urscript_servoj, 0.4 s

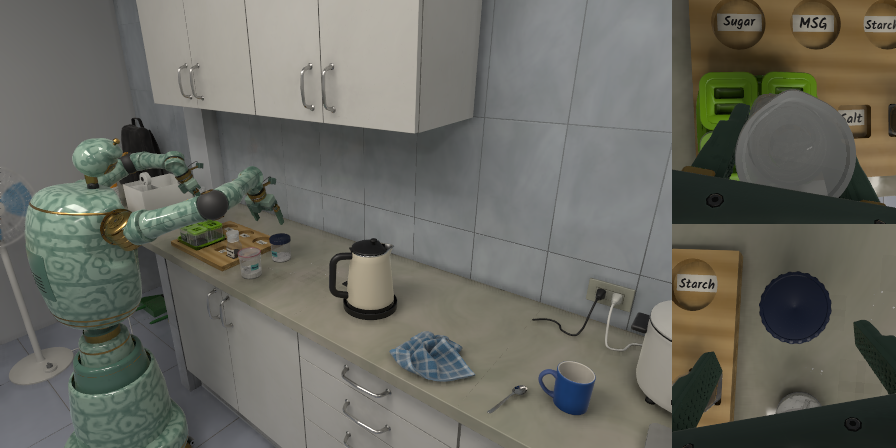R joints 132 56 -118 96 -103 77 -1, 591 -320 190, 40 11 -91, 27 -96 0, 106. L joints 115 25 -88 105 -128 102 36, 521 50 206, 39 -10 -91, -23 -97 0, 54. Torso joints 278. Base. Camera -428 -1645 818, 68 64 -37, 68 -74 -3
servoj([2.3052, 0.9760, -2.0518, 1.6669, -1.8038, 1.3443, -0.0088]) # right
rq_move(9) # right
servoj([2.0154, 0.4421, -1.5373, 1.8393, -2.2363, 1.7881, 0.6232]) # left
rq_move(130) # left
set_torso([0.278])
set_base([0.000, 0.000, 0.0000])

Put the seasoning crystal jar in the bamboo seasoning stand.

servoj([2.2862, 0.9698, -2.0434, 1.5846, -1.7698, 1.3390, -0.1153]) # right
servoj([1.9684, 0.3888, -1.5055, 1.7832, -2.1548, 1.6722, 0.3764]) # left
rq_move(155) # left
set_base([0.000, 0.000, -0.0001])
